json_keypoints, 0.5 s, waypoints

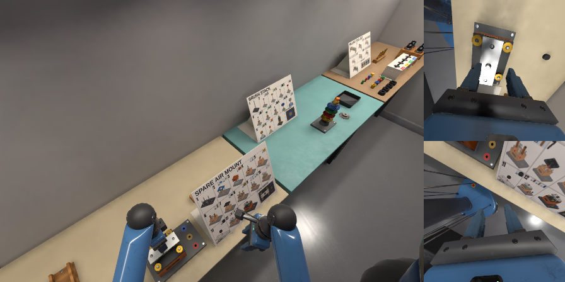R 302 -152 1013, 5 31 -95, 95 -31 -5, 44. L 338 160 989, -1 -1 -100, 82 57 -2, 56. Base. Camera 108 -9 1765, 67 -7 -74, -11 -99 0
{"right": {"points": [295.4, -188.4, 1126.9, 271.3, -142.0, 1014.3, 331.8, -161.7, 1011.3]}, "left": {"points": [339.3, 161.4, 1109.4, 369.1, 181.6, 988.8, 306.8, 138.7, 990.0]}, "base": [0.0, 0.0, 0.000]}

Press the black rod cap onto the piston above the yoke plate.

{"right": {"points": [296.0, -188.3, 1126.8, 271.8, -141.8, 1014.2, 332.4, -161.5, 1011.1]}, "left": {"points": [412.8, 235.1, 1076.8, 436.9, 250.0, 955.9, 394.4, 202.7, 958.4]}}
